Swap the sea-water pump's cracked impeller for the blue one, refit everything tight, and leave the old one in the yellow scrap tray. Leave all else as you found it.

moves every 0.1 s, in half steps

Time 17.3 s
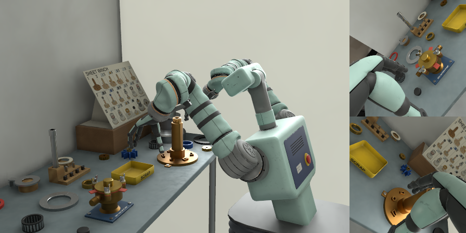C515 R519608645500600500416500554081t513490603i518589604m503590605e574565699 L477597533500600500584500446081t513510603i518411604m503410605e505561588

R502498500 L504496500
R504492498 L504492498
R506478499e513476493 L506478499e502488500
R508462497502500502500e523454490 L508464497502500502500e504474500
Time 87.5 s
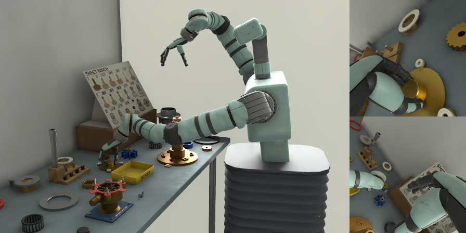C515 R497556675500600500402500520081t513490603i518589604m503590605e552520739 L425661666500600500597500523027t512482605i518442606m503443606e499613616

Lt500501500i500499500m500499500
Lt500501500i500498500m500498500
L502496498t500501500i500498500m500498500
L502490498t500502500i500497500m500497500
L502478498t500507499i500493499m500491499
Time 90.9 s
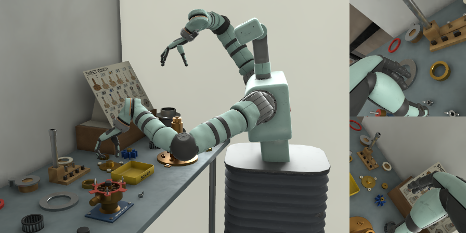C515 R497556675500600500402500520081t513490603i518589604m503590605e552520738 L434632612500600500597500523048t513497605i516423606m504450594e505607564

Lt500517498i496485497m502519465
Lm501508475
hold
hold
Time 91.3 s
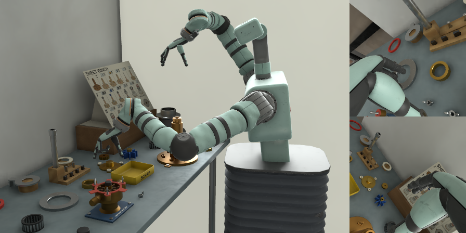C515 R497556675500600500402500520081t513490603i518589604m503590605e552520738 L434632612500600500597500523061t513511603i513411604m505463563e505607564

hold
L506494478t500495501i500511501
L510494455t500489502i500516502
L512496443t500487501i500516501
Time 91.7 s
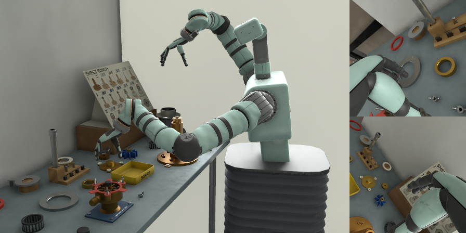C515 R497556675500600500402500520081t513490603i518589604m503590605e552520739 L435632606500600500597500523047t513503605i513424605m505464563e508607560

L512496439t500488500i500513500
L512494437t500490500i500512500
L514494435t500489500i500505500
L515494433t500489500i500505500
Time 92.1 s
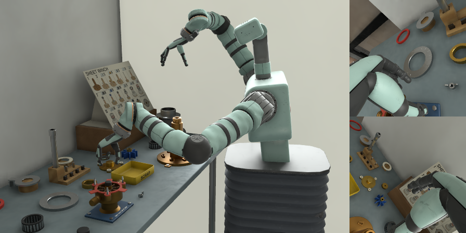C515 R497556675500600500402500520081t513490603i518589604m503590605e552520739 L437632591500600500597500523028t513490605i513436605m505464563e515605550

L513494433t500497500i500505500m500500499
L513494433t500502500i500502500
L515496433t500498500
L514500439t500493499i500506499
